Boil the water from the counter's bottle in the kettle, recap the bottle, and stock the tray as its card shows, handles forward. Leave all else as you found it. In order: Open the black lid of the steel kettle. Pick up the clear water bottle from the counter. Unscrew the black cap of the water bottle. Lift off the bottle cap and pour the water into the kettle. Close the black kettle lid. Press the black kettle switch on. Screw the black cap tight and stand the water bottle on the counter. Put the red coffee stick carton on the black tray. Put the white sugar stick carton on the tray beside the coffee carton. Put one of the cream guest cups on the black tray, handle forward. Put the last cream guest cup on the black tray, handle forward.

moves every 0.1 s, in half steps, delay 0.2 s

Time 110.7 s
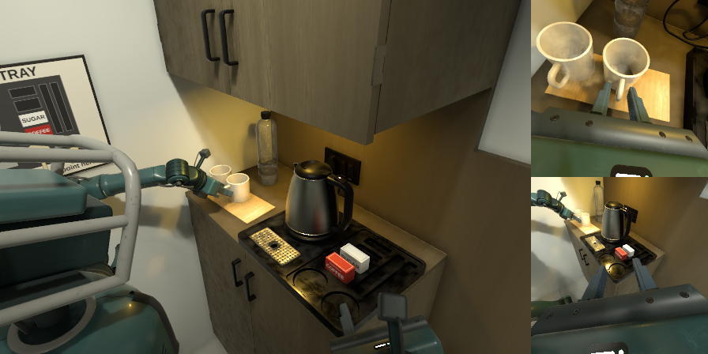C529 R531596332506532595595468505046e508610215 L461641484552565555572501431030e359614440

hold
hold
hold
hold
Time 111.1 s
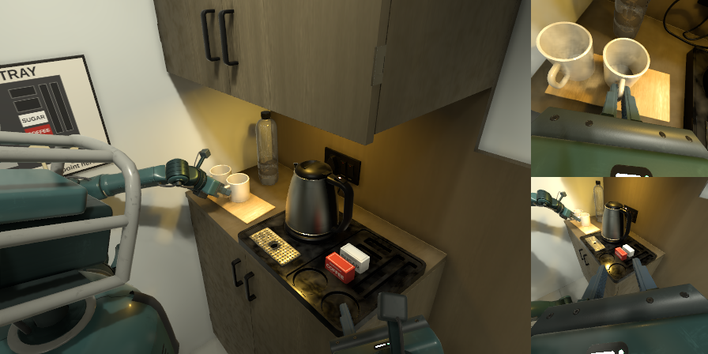C529 R531596332506532595595468505046e508610215 L461642484552565555572501431009e359614440

hold
L502476500
L507454494
L517444476
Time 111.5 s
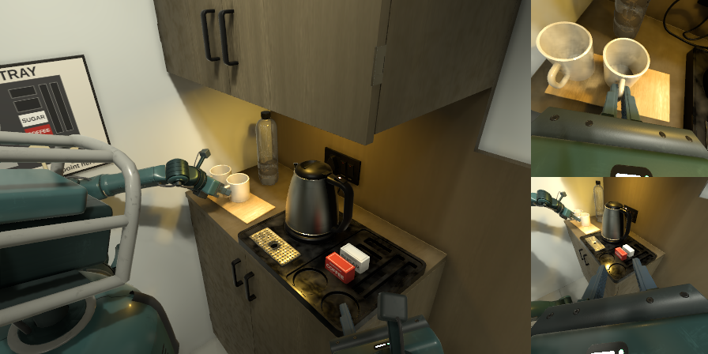C529 R531596332506532595595468505046e508610215 L460641484552566555572500431008e359614440

L525448454
L533452427500502498500
L540456410500504498500
L542462401502506500500
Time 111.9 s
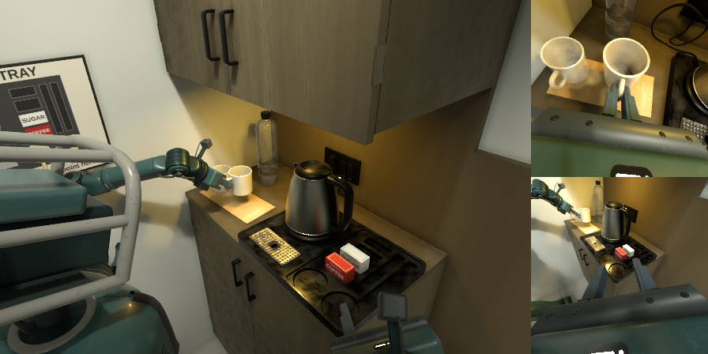C529 R531596332506532595595468505046e508610215 L465630477552566554572500431008e363611442

L544470401502506500500e550452516
L546478400
L546482398500504498500
L547492396500506500500
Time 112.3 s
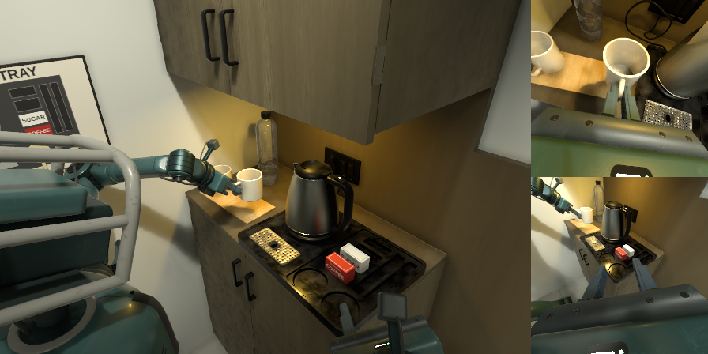C529 R531596332506532595595468505046e508610215 L474623456554566553570500428008e372603446

L547496396500506500500e588442501
L547498396502504498500e597438494
L547498396502504498500e603442486
L547500396500506498500e607446475
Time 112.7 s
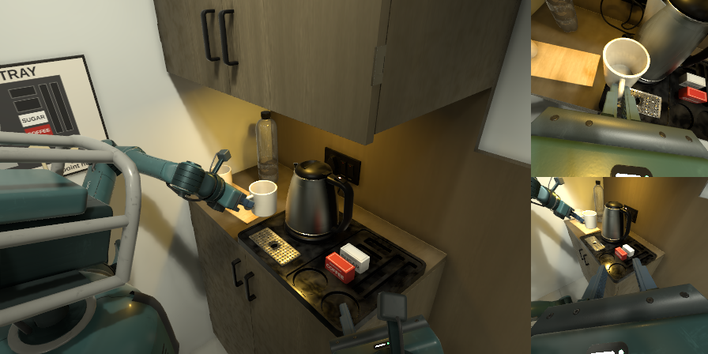C529 R531596332506532595595468505046e508610215 L484622433555566551567501426008e390591448

L548504400e607452465
R500500500 L545506404500504500500e604462459
L544512409502506500500e599472456
L544516417502506498500e592480454
